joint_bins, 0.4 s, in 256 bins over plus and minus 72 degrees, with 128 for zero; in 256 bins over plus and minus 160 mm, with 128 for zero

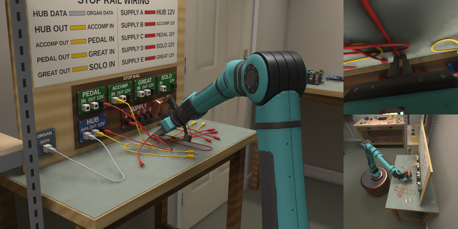R joints 43 10 105 57 38 -80, 724 -455 876, 76 -1 -65, 1 100 0, 10. Base. Camera -80 788 1374, 49 -83 -27, -86 -51 1

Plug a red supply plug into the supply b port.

126 121 126 117 128 146 0 128 128 128
